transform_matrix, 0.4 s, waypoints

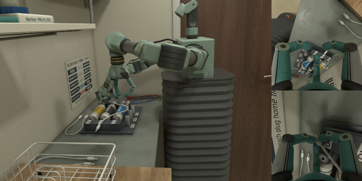R 626 -148 61, 47 -29 -83, -71 43 -56, 11, tips 0 -11 128, 14 5 131, -13 6 131. L 407 376 255, 0 0 -100, 57 82 0, 32, tips 0 24 133, 21 -12 133, -21 -12 133. Base. Camera 269 1345 552, 7 -96 -27, -100 -5 -6
right matrix: -0.522 -0.708 0.475 0.626 -0.853 0.433 -0.293 -0.148 0.002 -0.558 -0.830 0.061; gripper: 0.011; thumb: 0.000 -0.011 0.128; index: 0.014 0.005 0.131; middle: -0.013 0.006 0.131
left matrix: -0.821 0.571 -0.003 0.407 0.571 0.821 0.001 0.376 0.003 -0.001 -1.000 0.255; gripper: 0.032; thumb: 0.000 0.024 0.133; index: 0.021 -0.012 0.133; middle: -0.021 -0.012 0.133
base: 0.000 0.000 0.000

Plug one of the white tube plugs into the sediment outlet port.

right matrix: -0.522 -0.708 0.477 0.628 -0.853 0.433 -0.291 -0.149 -0.001 -0.559 -0.829 0.073; gripper: 0.000; thumb: 0.000 -0.013 0.131; index: 0.003 0.004 0.124; middle: -0.003 0.005 0.125
